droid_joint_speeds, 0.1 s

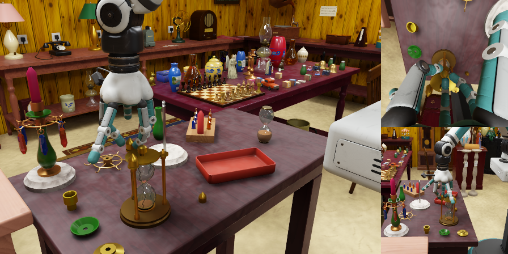R joints -35 36 95 0 49 171, 523 331 160, 0 0 -100, -72 -70 0, 21, tips 0 -19 146, 113 -36 129, 11 15 147, -9 15 146, -111 -36 131. Torso joints 718. Camera -24 628 433, 71 -60 -37, -65 -76 0

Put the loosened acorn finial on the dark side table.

[0.00, 0.00, 0.00, 0.00, 0.00, 0.00, 0.89, 0.000, 0.026, 0.000, 0.000, 0.000, 0.000, -0.017, -0.037, 0.002, 0.025, -0.029, 0.000, 0.000, 0.000, 0.000, 0.000]
